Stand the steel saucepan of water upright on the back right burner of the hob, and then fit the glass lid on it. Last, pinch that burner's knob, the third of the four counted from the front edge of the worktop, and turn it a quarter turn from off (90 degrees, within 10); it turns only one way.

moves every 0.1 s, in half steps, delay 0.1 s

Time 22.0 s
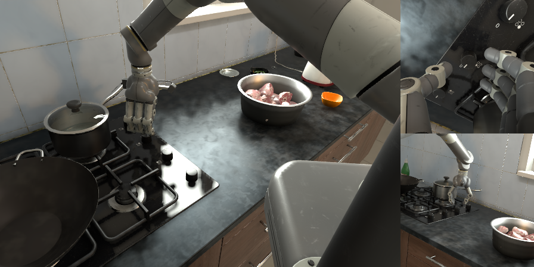C535 R460631441500600500480500402048t500464675i530535678m500536678r470535678e517511378

R497540497t500499500i500500501m500499500r500500501e487526501
R497534497i500501500r500501500
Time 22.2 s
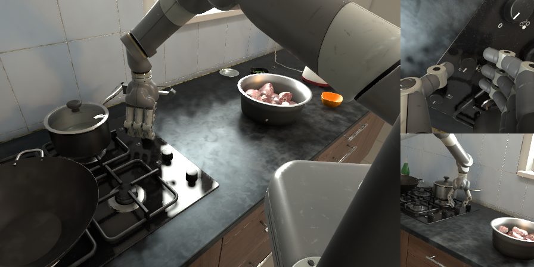C535 R460636441500600500480500402044t500467675i530533678m500534677r470533678e515515378

R497528499t500496501
R500522500
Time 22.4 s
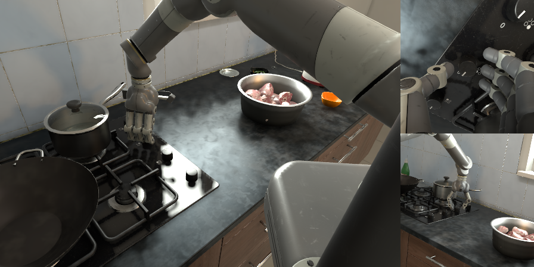C535 R459639441500600500480500402047t500464675i530535678m500534678r470535678e515517379

R502514499
R500504500
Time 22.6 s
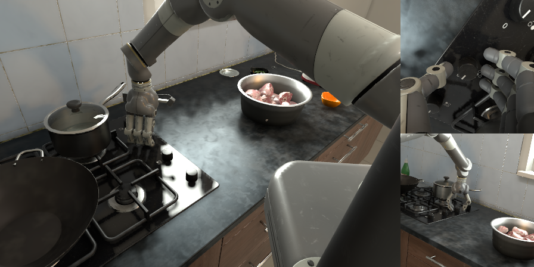C535 R459641441500600500480500402048t500463676i530535678m500534678r470535678e515518379

hold
hold
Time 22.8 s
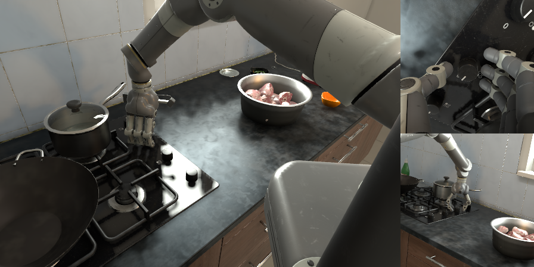C535 R459641441500600500480500402048t500463676i530535678m500534678r470535678e515518379

Rt500504500i500496500m500497500r500496500
R500502500t500512500i500489500m500489500r500489500
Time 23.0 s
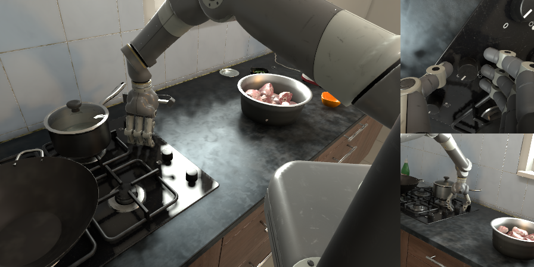C535 R459641441500600500480500402047t500464676i530534678m500534678r470535678e515518379

Ri500489500r500489500
Rt500512500i500488500m500489500r500488500
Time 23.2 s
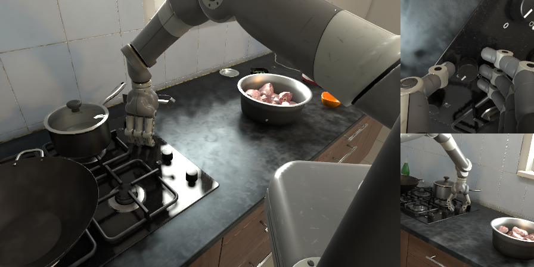C535 R459641441500600500480500402033t500471676i530527678m500527678r470527678e515518379

Rt500501500i500501500m500500499r500501500
R502500499t500511495i500497498m500494497r500497498
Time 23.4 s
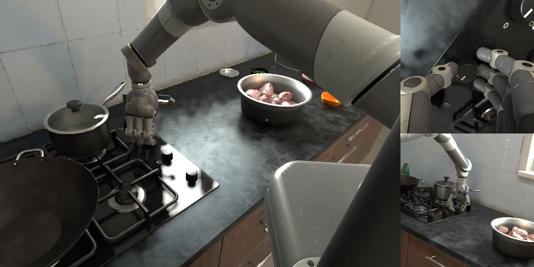C535 R459641441500600500480500402031t500473676i530523678m500527678r470523678e515518379

Rt500523489i500492496m500487495r500492496
R500500500500502500500t500528487i500487495m500484495r500487495
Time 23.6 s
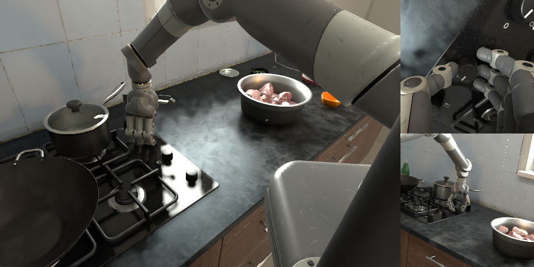C535 R459641441500600500480500402029t500475675i530521676m500527677r470521676e515518379

R501498497500520500500t500526488i500491497m500483495r500491497
R500498496500540500500t500526488i500493498m500478494r500493498
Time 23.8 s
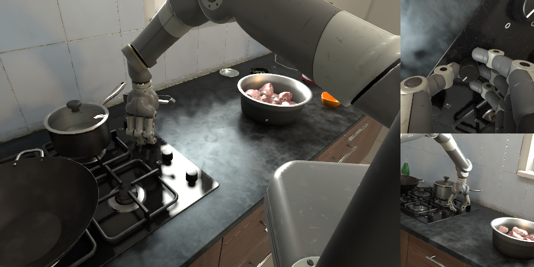C535 R459641442500600500475500403028t500478674i530513673m500529677r470513673e514518379

R499496494500556500500m500477494
R499498494500570500500t500526489i500496500m500476494r500496500
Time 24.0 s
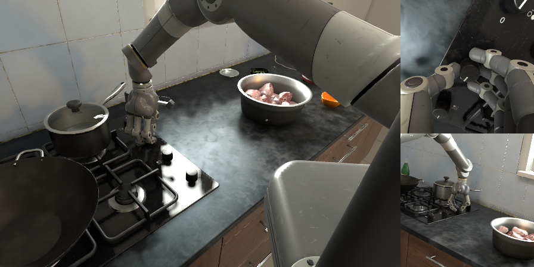C535 R460641442500600500456500410028t500478674i530510673m500529678r470510673e514518378

R497498495500582500500m500475493
R497498493502588499500r500498500
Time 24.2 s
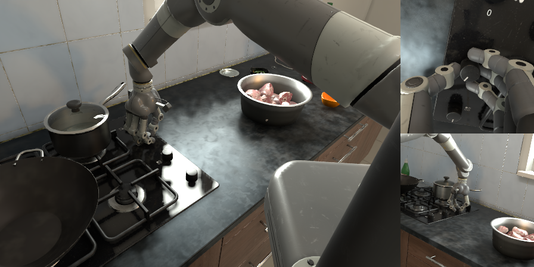C535 R460641442500600499431499427028t500479674i530508673m500530678r470509673e512519377

R495498494502590499500t500526488i500498499m500473492r500498499e470500474
R494498496500588500500
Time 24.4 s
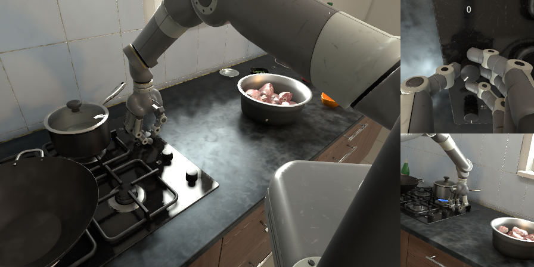C535 R460641441500600500411500454027t500479674i530508673m500529678r470508673e510518375

R492498497500584500500
R493498499502576499500
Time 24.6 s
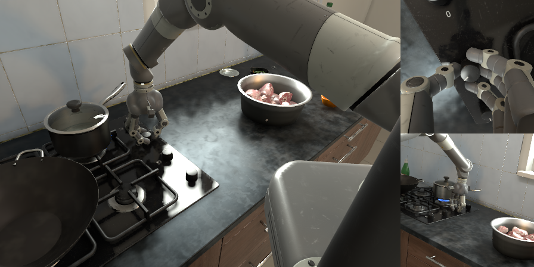C535 R460641441500600499401500484027t500479675i530507672m500529678r470507672e508519373

R491498500502564499500
R491498500502550499500
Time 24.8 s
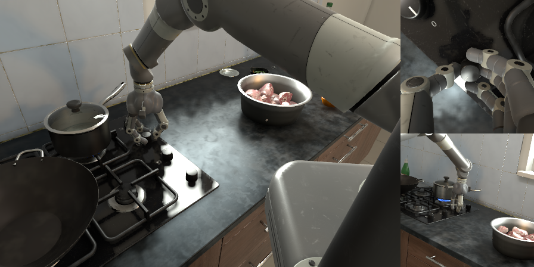C535 R460641441500600500400500509027t500478675i530507672m500529678r470507672e506519372

R492498502500528500500
hold
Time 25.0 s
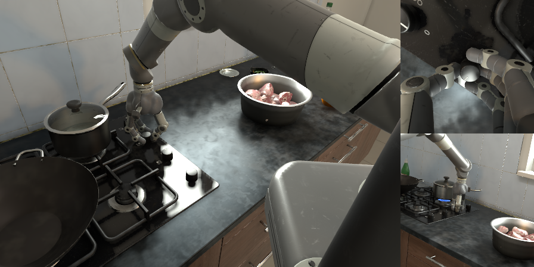C535 R460641440500600500402500521027t500478675i530507672m500529678r470507672e506519371

hold
Rt500521491m500479494
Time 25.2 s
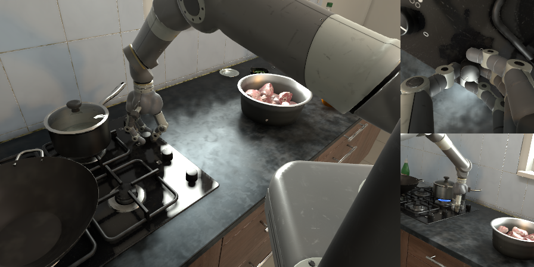C535 R460641440500600499402500521027t500478675i530507672m500529678r470507672e506519371

R492496502t500507498m500493499
R492494502t500499500i500501500m500501500r500501500
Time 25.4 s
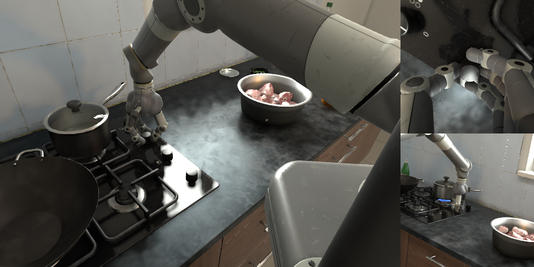C535 R460641440500600500402500521028t500478675i530507672m500529678r470507672e506519371

R493492503t500498500i500502500m500502500r500502500
R495482503t500498499i500504500m500504500r500504500
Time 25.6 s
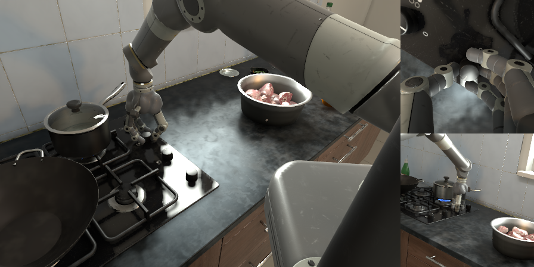C535 R460641441500600500402500521032t500474676i530508672m500530678r470508672e506519371

R498468501t500498499i500505501m500505500r500505501
R506450504t500489500i500520504m500511500r500520504
